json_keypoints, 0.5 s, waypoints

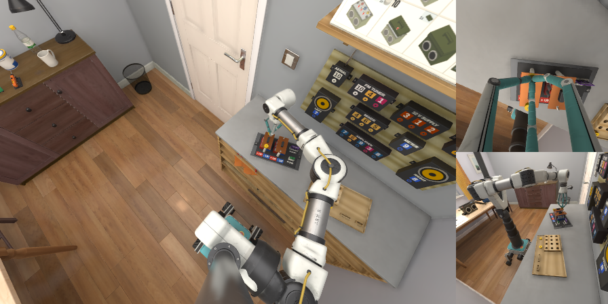R 629 183 105, 0 0 -100, -8 -100 0, 2, tips 0 -8 199, 7 3 199, -6 4 199. Base. Camera 50 36 1044, 31 26 -92, 63 -77 0
{"arm": {"points": [628.5, 182.4, 225.4, 629.8, 193.9, 105.4, 628.0, 171.5, 105.4], "thumb": [0.0, -7.9, 198.9], "index": [7.0, 3.3, 198.7], "middle": [-6.1, 3.8, 198.7]}, "base": [0.0, 0.0, 0.000]}

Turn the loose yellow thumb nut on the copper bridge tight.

{"arm": {"points": [629.2, 182.7, 228.6, 619.1, 191.5, 108.5, 640.4, 174.0, 108.6], "thumb": [0.0, -9.4, 199.5], "index": [8.3, 4.7, 199.4], "middle": [-8.3, 4.9, 199.3]}, "base": [0.0, -0.1, 0.000]}
